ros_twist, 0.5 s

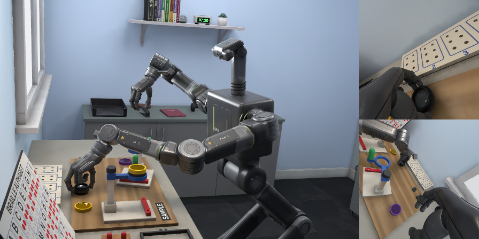R 373 -244 259, 0 0 -100, 94 34 0, 40, tips 15 19 124, 24 74 125, 6 74 125, -10 40 66, -21 39 60. L 697 44 37, 1 0 -100, -100 -10 -1, 55, tips 15 -10 125, 24 -80 125, 6 -80 125, -10 -40 66, -22 -39 60. Base. Camera 973 1408 669, -42 -87 -25, -91 41 7

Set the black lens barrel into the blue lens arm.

right_twist: {linear: {x: 0.000, y: 0.000, z: 0.000}, angular: {x: 0.00, y: 0.00, z: 0.00}}
right_gripper: {position: 0.040}
right_thumb: {thumb_x: 0.000, thumb_y: 0.000, thumb_z: 0.000}
right_index: {index_x: 0.000, index_y: 0.000, index_z: 0.000}
right_middle: {middle_x: 0.000, middle_y: 0.000, middle_z: 0.000}
right_ring: {ring_x: 0.000, ring_y: 0.000, ring_z: 0.000}
right_little: {little_x: 0.000, little_y: 0.000, little_z: 0.000}
left_twist: {linear: {x: -0.009, y: -0.002, z: 0.035}, angular: {x: 0.00, y: 0.00, z: 0.02}}
left_gripper: {position: 0.038}
left_thumb: {thumb_x: 0.000, thumb_y: -0.022, thumb_z: -0.002}
left_index: {index_x: -0.001, index_y: 0.007, index_z: 0.000}
left_middle: {middle_x: 0.000, middle_y: 0.007, middle_z: -0.002}
left_ring: {ring_x: 0.000, ring_y: 0.000, ring_z: -0.007}
left_little: {little_x: 0.002, little_y: 0.000, little_z: -0.006}
cmd_vel: {linear: {x: 0.000, y: 0.000}, angular: {z: 0.000}}
